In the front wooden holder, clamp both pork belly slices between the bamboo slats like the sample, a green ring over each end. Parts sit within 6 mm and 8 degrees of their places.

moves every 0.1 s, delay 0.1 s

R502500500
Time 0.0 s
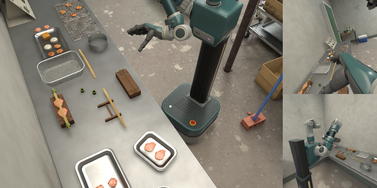C553 R492697481418548469458485589096t515488623i521606624m504606625r487607622l472604602e512637531

R502498500
R502493500e499494500
R501487500e499488499
R502482500e499482499
R502478500e500479500
R502473500e501477503
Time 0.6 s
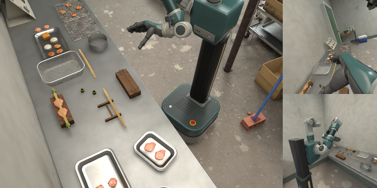C553 R492691481418549469458485589096t515488623i521606624m504606625r487607622l472604602e512630531

R501475500e500479502
R501478500e499480500
R502478500e499479500
R502477500e500479500
R502479501e500479500
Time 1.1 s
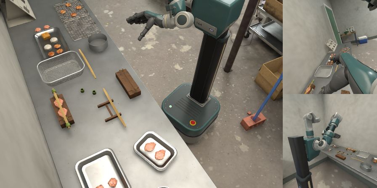C553 R492679481418549469458485589096t515488623i521606624m504606625r487607622l472604602e512620532

R502480501e499480499
R502479500e499480499
R501478499e500480500
R501479500e500480500
R502480500e499480499
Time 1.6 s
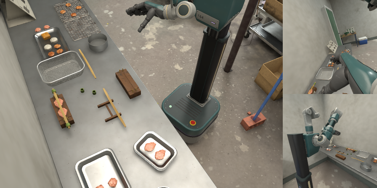C553 R491667480418549469458485589096t515488623i521606624m504606625r487607622l472604602e512607532

R502478500e499479499
R502478500e500479499
R502479500e500479500
R502481500e499481499
R502484500e498482497
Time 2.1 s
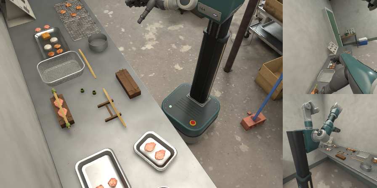C553 R492656481418549469458485589096t515488623i521606624m504606625r487607622l472604602e512595532

R502490500e498488496
hold
hold
hold
hold
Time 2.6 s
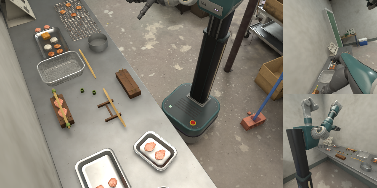C553 R492653480418549469458485589096t515488623i521606624m504606625r487607622l472604602e511592531

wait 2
R502501500500500499500
R503504499500500497500
R505507497500499494500
R507511496501498490500
R509514495501498487500e485511501
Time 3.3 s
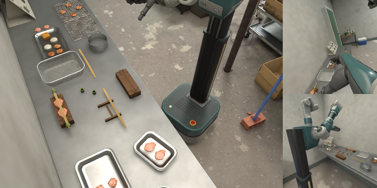C553 R492654480421552469457487589096t515488623i521606624m504606625r487607622l472604602e510593531

R511517493501498483500e481515501
R513520492501497480500e480517502
R516521491500497477500e478519503
R520520490499496475500e476522505
R522519489499495472500e475525506
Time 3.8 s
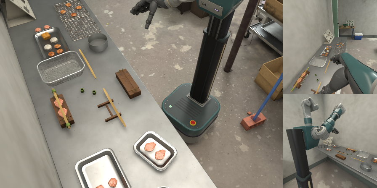C553 R500666475447578466450504587096t515488623i521606624m504606625r487607622l472604602e499603532

R524517489498494469500e474528508
R525512488496494467500e472532511
R526507488494494465500e472535513
R525500487492494464500e473538515
R522492487490494463500e474540519
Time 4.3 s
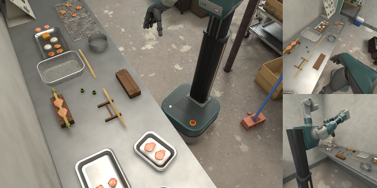C553 R513674469496591458453536581096t515488623i521606624m504606625r487607622l472604602e488616537

R518484488487495462500e476543522
R512476488483496461500e478544526
R506470489480497461500e481547528
R502464489478498461500e485547527
R499461490477499462500e489546525
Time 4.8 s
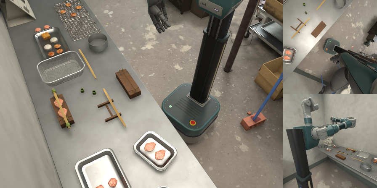C553 R523663462555557439487578561096t515488623i521606624m504606625r487607622l472604602e476638548

R498459490476500463500e493543521
R498459490476502463500e496544515
R498459489477504462500
R494461489480506461500
R488464488482508460500
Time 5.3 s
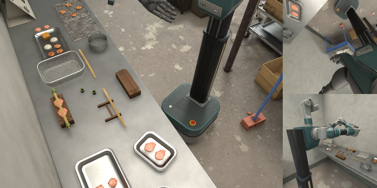C553 R522639456568483429547585524096t515488623i521606624m504606625r487607622l472604602e473660557

R480469488485510459500
R471476487489512457500
R464486485495513454500
R459500482501512452500
R457516479506511450500
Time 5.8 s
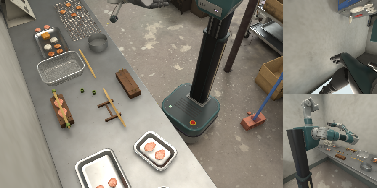C553 R506622449517431430595530494096t515488623i521606624m504606625r487607622l472604602e477684557

R457531476511509449500
R461545475516506450500
R465556475519504451500
R470564477520502451500
R475568480520501451500
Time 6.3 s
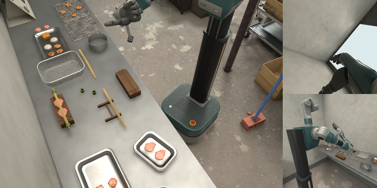C553 R478644435450472418577442472096t515488623i521606624m504606625r487607622l472604602e491710554

R478570484520502452500e521520496
R482571488519503452500e517515497
R486570493517504453500e514512497
R489568497516506455500e511510497
R492563502514508458500e508507497
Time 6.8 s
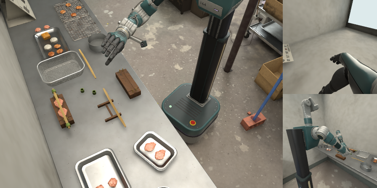C553 R467681429451540422515416448096t515488623i521606624m504606625r487607622l472604602e498717553

R495559506513509460500e507506498
R498553508512511463500e506505497
R500549510511512466500e505504497
R502545511510513470500e504504498
R503539513510513473500e504503498
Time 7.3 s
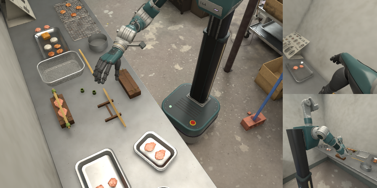C553 R465713433485580442450443435096t515488623i521606624m504606625r487607622l472604602e502721552

R505534513509512476500e503502498
R506530512508511479500e503502498
R506526511507511482500e503502498
R505521510506510484500e502502498
R505517509506508487500e501501498
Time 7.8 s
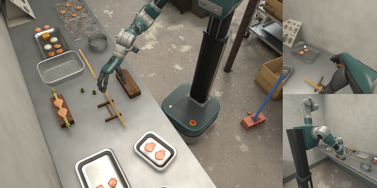C553 R467732440511589455419481444096t515488623i521606624m504606625r487607622l472604602e504723551

R505514508505506491500e501501499
R504509506503505494500e501500499
R503506504502503496500
R502502501501501498500
hold
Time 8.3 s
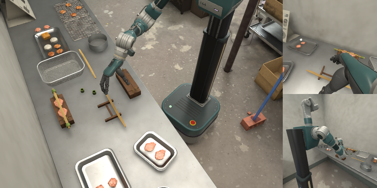C553 R469739444521589459412499453096t515488623i521606624m504606625r487607622l472604602e505723551

hold
hold
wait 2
R503498500
hold
hold
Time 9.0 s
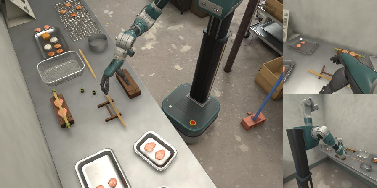C553 R470739444521589460412500453096t515488623i521606624m504606625r487607622l472604602e506723551

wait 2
Ri499500500m500493500r500499500
Ri497500500m500467494r500480501l501492504
Ri495500500m501444473r501448487l503463506
Ri495500500m502448456r502436457l507439486
Rm502470460r502456447l507444457
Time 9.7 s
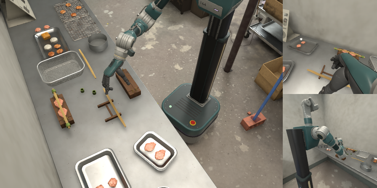C553 R470739444522589460412500453076t515488623i517605624m505553601r488556609l474567608e506723551

Rm501491477r502484459l505472452
Rm501497491r501498486l501496471
Rm500500494r500500498l500501493
Rm500500496r500500498l500500498
Rr500501496l500500498
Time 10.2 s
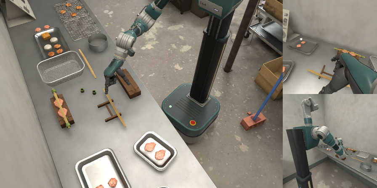C553 R470739444522589460412500453072t515488623i515605624m506543575r490539570l479539562e506723551

Rl500500498
hold
hold
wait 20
R499510499t500502501i500492502
R496521498t500507502i500487502
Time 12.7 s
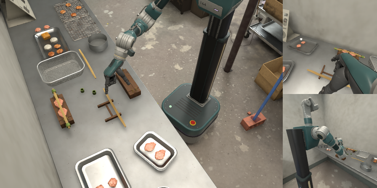C553 R469739443521589460412500453072t515488623i515605624m506543574r490540566l479539560e506723551

R493535496t500512501i500484497
R491543494t500513501i500488494
R491548494t500510500i500489487
R492546495500500501500i501489485
R494539496t500502497i501489489
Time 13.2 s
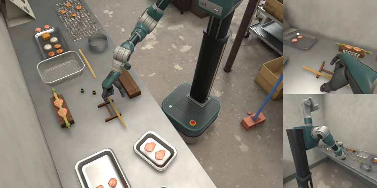C553 R464762440522589460412500452043t515504625i516580613m506543574r490540566l479539560e509726548

R497528498t500505493i501490494
R500514500t501510486i501491499
R502505500t501511484i501495500
Rt501510487i501495500
R501499500t500509494i500496500
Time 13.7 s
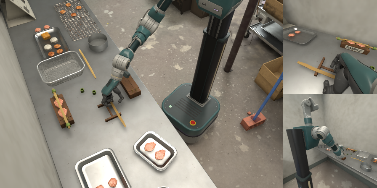C553 R463770440521589460412500452025t516516608i517569608m506543574r490540566l479539560e511727547

Rt501509498i500497500
Rt500505500
Rt500505498i501493497m500500498r500500498l500501498
Rt500500499i500499500m500501500r499500500l500500499
Rt501503500i500501500m500500501r500500501
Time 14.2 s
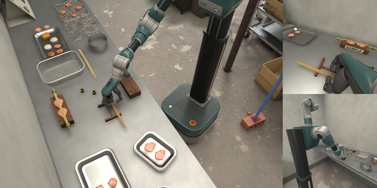C553 R463770440521589460412500452013t516525606i518563607m506543573r490540565l479539559e511727547

R500504500t501502500i500499500m500500501r500500501
R499510499t500500501i500502501l500500501
R500514499t500501500i500499500
R500513499i500502501
R501511500t500502500
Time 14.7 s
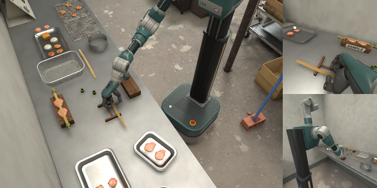C553 R462775439521589460412500452012t517527606i518564608m506543574r490540566l478539560e511727545

R501507500
R502504501
hold
hold
Rt500501500i500498500
Rt500505500i500495500
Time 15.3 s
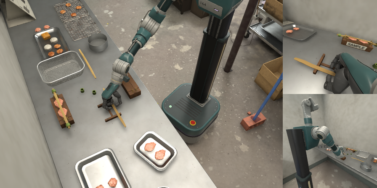C553 R462778439521589460412500452011t517528606i518565608m506543574r490540566l478539560e512727545

Ri500495500
Ri500495500
Ri501495500
Rt501501500i501495500
Rt501502500i501494500
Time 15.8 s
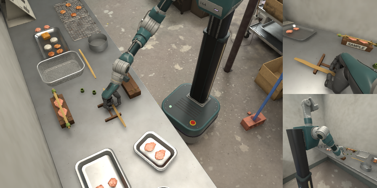C553 R462778439521589460412500453002t517533606i519558608m506543574r490540566l478539560e512727545

Rt500503500i500494500
Rt500500499i500499499
R501500500t500502498i501497497m500500498r500500498l501500498
Rt500503497m500500497r500500497
Rt500505498i501496498m500500497l501500497
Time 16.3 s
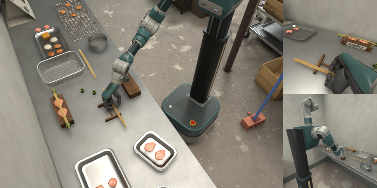C553 R462778439521589460412500453001t518534606i519556608m506543572r490540565l479539558e512727545

Rm500500497r500500497l501500497
Rt500503499m500500497r500500497
Rm500500497r500500497l500500498
hold
R501495500i500495497m500500497r500501498l500501498
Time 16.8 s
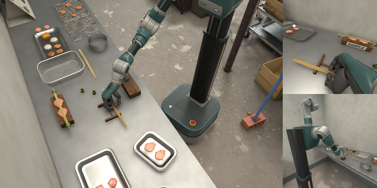C553 R462778439521589460412500453001t518534607i519556609m506543568r490540561l479539555e512727545

R501490500
R502486502
R503484505t500504498m500501499r500501499l500501499e495499508
R507482515500501501500e497502519
R512481526
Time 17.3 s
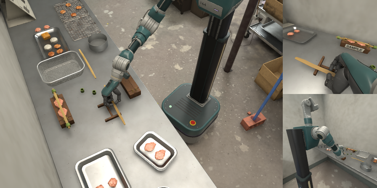C553 R463771442520589460412499453002t518533607i519556608m506544565r490541559l479541553e511727549

R516483537500501500500
R518485542
R520488545500501499500
R521490545500501499500
R520493545500501500500
